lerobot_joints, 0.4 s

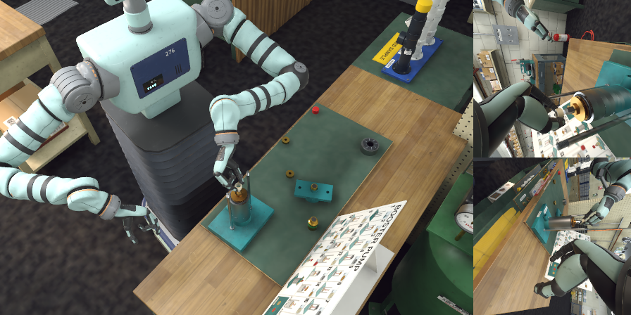R joints -5 71 0 130 85 -53 -36, 397 -309 163, 56 -15 -82, 27 96 0, 32, tips 13 8 105, 13 70 106, 5 37 62. L joints 65 30 -59 116 52 -86 25, 468 -47 220, 66 13 -74, -20 98 -1, 7, tips 13 -23 104, 14 -50 106, 5 -37 57. Torso joints 300. Base. Camera 949 -385 1144, -48 35 -80, 64 76 -5
{"right_j1.pos": -4.6, "right_j2.pos": 71.4, "right_j3.pos": -0.2, "right_j4.pos": 130.5, "right_j5.pos": 84.7, "right_j6.pos": -53.4, "right_j7.pos": -35.7, "right_grip.pos": 40, "right_thumb_x.pos": 12.9, "right_thumb_y.pos": 8.5, "right_thumb_z.pos": 104.6, "right_index_x.pos": 13.0, "right_index_y.pos": 70.0, "right_index_z.pos": 105.5, "right_middle_x.pos": 5.2, "right_middle_y.pos": 36.7, "right_middle_z.pos": 62.2, "left_j1.pos": 65.2, "left_j2.pos": 29.6, "left_j3.pos": -59.2, "left_j4.pos": 116.3, "left_j5.pos": 52.0, "left_j6.pos": -86.1, "left_j7.pos": 25.2, "left_grip.pos": 9, "left_thumb_x.pos": 12.8, "left_thumb_y.pos": -23.4, "left_thumb_z.pos": 104.5, "left_index_x.pos": 13.6, "left_index_y.pos": -49.9, "left_index_z.pos": 105.5, "left_middle_x.pos": 5.2, "left_middle_y.pos": -37.0, "left_middle_z.pos": 56.9, "t1.pos": 300.3, "forward.pos": 0.0, "left.pos": 0.0, "turn_left.pos": 0.0}

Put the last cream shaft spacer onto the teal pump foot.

{"right_j1.pos": -4.6, "right_j2.pos": 71.4, "right_j3.pos": -0.2, "right_j4.pos": 130.5, "right_j5.pos": 84.8, "right_j6.pos": -53.4, "right_j7.pos": -35.7, "right_grip.pos": 40, "right_thumb_x.pos": 12.7, "right_thumb_y.pos": 8.6, "right_thumb_z.pos": 104.6, "right_index_x.pos": 13.0, "right_index_y.pos": 70.2, "right_index_z.pos": 105.5, "right_middle_x.pos": 5.2, "right_middle_y.pos": 36.7, "right_middle_z.pos": 61.9, "left_j1.pos": 63.1, "left_j2.pos": 29.2, "left_j3.pos": -60.4, "left_j4.pos": 115.6, "left_j5.pos": 48.1, "left_j6.pos": -83.5, "left_j7.pos": 24.5, "left_grip.pos": 0, "left_thumb_x.pos": 12.7, "left_thumb_y.pos": -27.5, "left_thumb_z.pos": 103.5, "left_index_x.pos": 14.1, "left_index_y.pos": -45.3, "left_index_z.pos": 104.4, "left_middle_x.pos": 5.0, "left_middle_y.pos": -37.1, "left_middle_z.pos": 56.7, "t1.pos": 300.3, "forward.pos": -0.1, "left.pos": -0.1, "turn_left.pos": 0.0}
